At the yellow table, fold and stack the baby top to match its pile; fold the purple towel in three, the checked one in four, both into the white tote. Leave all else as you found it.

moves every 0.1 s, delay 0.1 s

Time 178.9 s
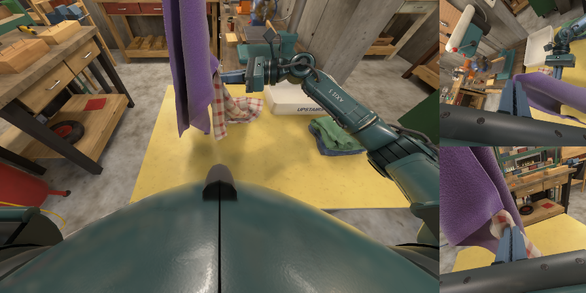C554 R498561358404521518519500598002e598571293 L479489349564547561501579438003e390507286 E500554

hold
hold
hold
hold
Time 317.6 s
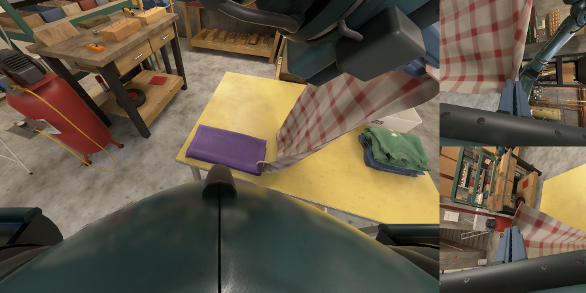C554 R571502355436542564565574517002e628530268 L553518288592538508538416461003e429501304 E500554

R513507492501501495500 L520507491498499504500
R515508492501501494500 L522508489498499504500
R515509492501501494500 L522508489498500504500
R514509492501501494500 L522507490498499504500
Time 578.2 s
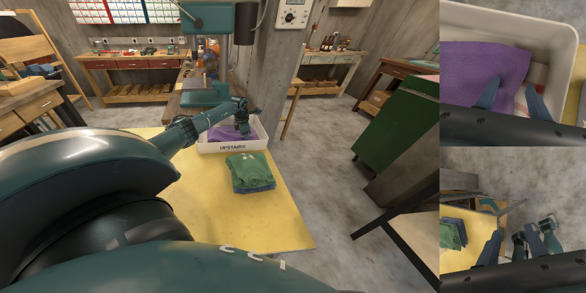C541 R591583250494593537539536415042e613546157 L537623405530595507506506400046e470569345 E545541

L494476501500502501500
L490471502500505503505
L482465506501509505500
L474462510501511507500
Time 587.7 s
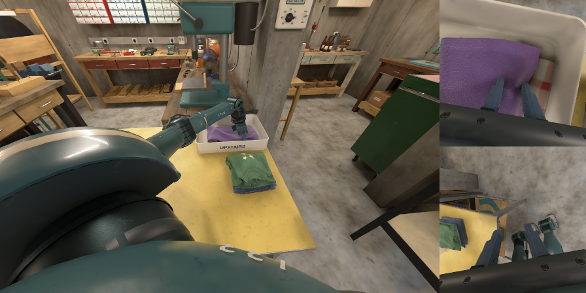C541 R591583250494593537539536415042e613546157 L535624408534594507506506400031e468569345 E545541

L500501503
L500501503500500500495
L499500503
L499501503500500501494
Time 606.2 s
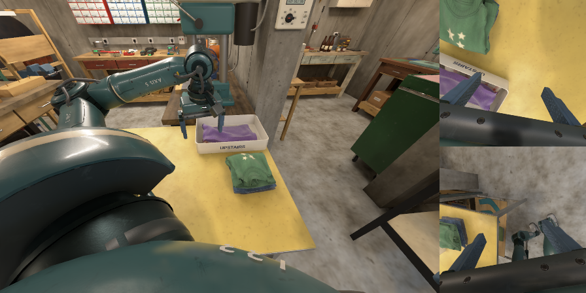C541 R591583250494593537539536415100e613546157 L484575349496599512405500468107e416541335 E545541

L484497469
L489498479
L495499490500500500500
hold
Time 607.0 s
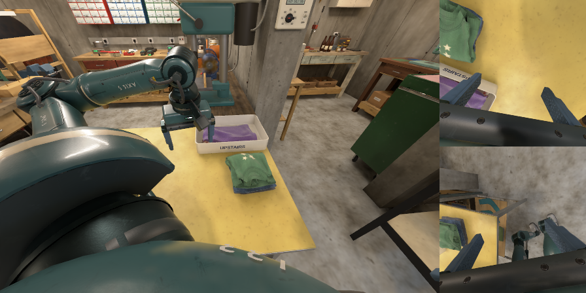C541 R591583250494593537539536415109e613546157 L478574337496599513405500469107e408538328 E545541

hold
hold
hold
hold
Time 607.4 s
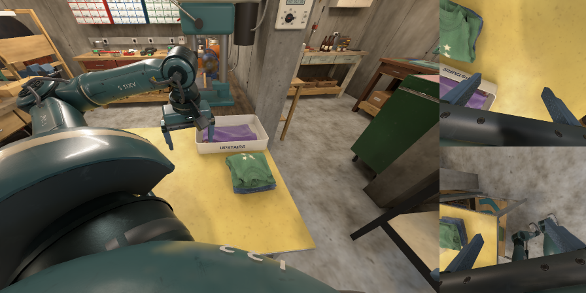C541 R591583250494593537539536415109e613546157 L478574337495599513405500468107e408538328 E545541

hold
hold
hold
hold
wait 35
done
